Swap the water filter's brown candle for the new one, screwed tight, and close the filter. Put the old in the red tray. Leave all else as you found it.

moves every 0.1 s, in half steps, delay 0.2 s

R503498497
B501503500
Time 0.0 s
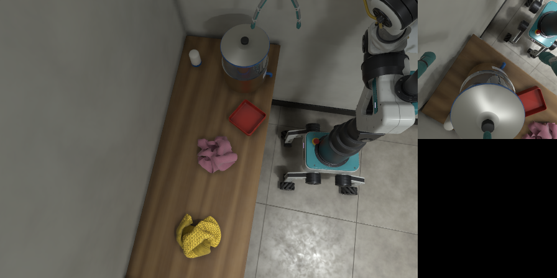C573 R534733438500600500491500400175t500404700i583548700m417548700e589641366

B505510499
B510520498
B514530497
R498494486 B518540497
B522547496
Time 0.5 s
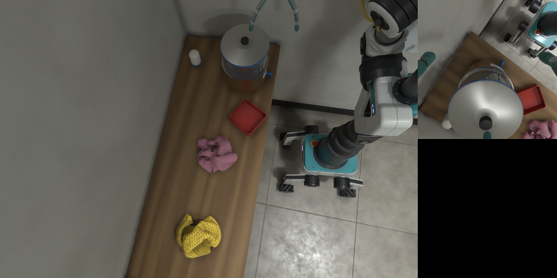C573 R530734432500600499491499400175t500404700i583548700m417548700e585641358

B525552496
B527556496
B528558495
B529559495
B529558495
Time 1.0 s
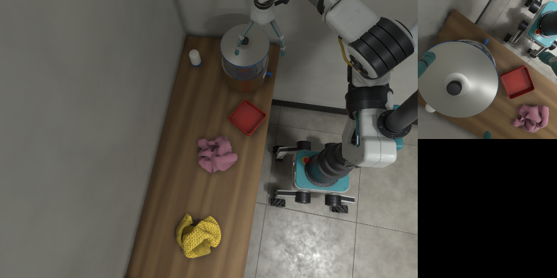C573 R515733404500600500489500401175t500404700i583548700m417548700e569641331

B527556495
B524551496
B522546496
B519538497
B514530498
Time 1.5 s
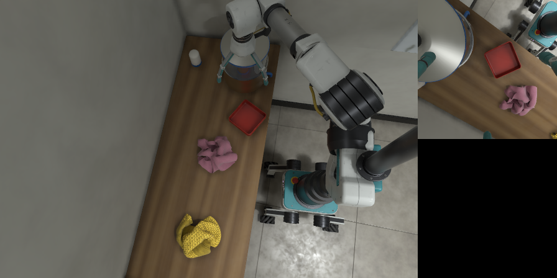C573 R499733378500600500487500401175t500404700i583548700m417548700e551641306

B509520498
B505510499
hold
hold
hold
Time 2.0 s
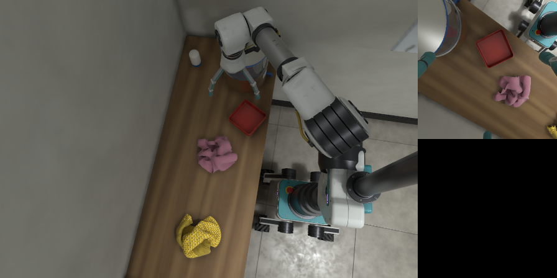C573 R493733370500600500487500401175t500404700i583548700m417548700e545641298

hold
hold
B500500500
R501492493
R503482497e499488503
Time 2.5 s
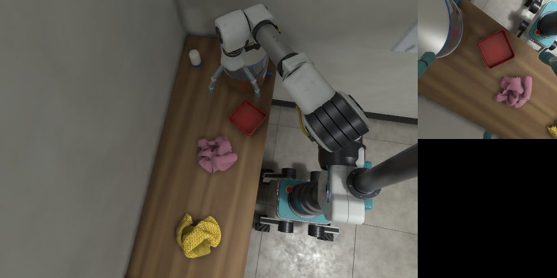C573 R494733371500600499487500401175t500404700i583548700m417548700e546641297

R505468497e502472504
R505452497e503458505
R505438496e502452504
R503434497e499450503
R501434497e499448503
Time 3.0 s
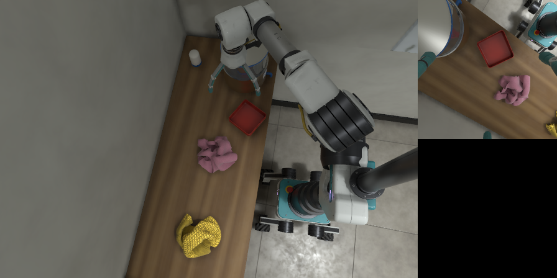C573 R494727371500600500487500401175t500404700i583548700m417548700e547636297

R501438497e497448503
R501444497e498448505
R501446497e498448505
R501446497e497448503
R501444497e497448503
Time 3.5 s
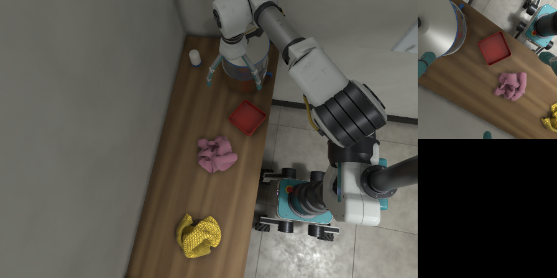C573 R494715371500600500487500401175t500404700i583548700m417548700e547625297

R501444497e497448503
R501446497e495448504
R501444497e495446504
R501444497e496444506
R501442497e496444506
